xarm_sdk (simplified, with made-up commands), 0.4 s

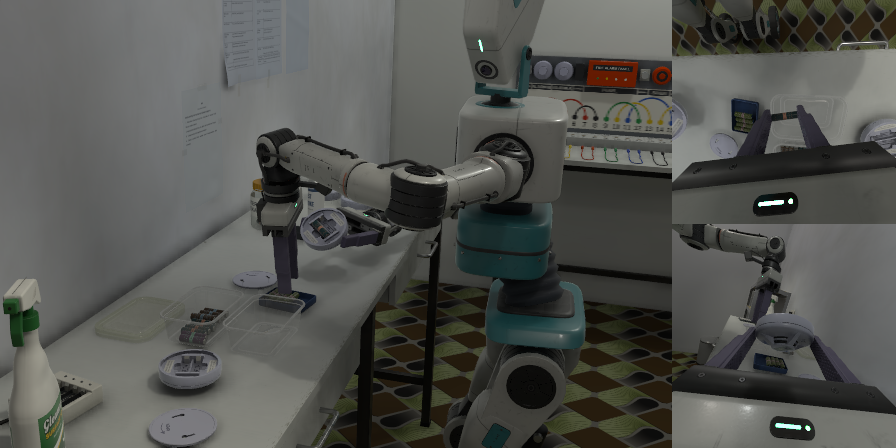R 414 107 124, 36 92 15, 91 -38 17, 102. L 418 358 108, -3 -13 -99, -9 99 -12, 48. Base. Camera 0 1657 648, 23 -92 -30, -97 -25 2
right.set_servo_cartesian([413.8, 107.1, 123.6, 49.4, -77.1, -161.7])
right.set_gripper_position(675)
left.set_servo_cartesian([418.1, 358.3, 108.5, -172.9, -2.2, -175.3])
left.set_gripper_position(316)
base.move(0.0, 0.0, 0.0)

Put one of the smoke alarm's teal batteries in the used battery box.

right.set_servo_cartesian([413.8, 107.2, 123.7, 49.2, -77.0, -161.4])
right.set_gripper_position(610)
left.set_servo_cartesian([419.6, 405.8, 89.9, -180.0, 0.3, -184.1])
left.set_gripper_position(250)
base.move(0.0, 0.1, 0.0)
